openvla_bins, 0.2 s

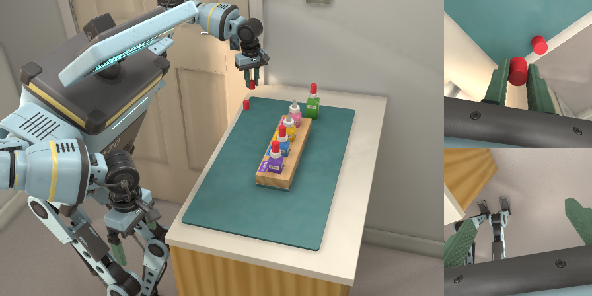R -195 215 1196, 7 80 60, -45 56 -69, 110. L 111 -239 1920, 6 80 60, -94 25 -23, 22. Base. Camera 1074, -6 -80 -60

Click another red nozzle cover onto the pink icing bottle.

128 128 128 128 128 128 255 141 123 94 128 128 128 44 128 128 128
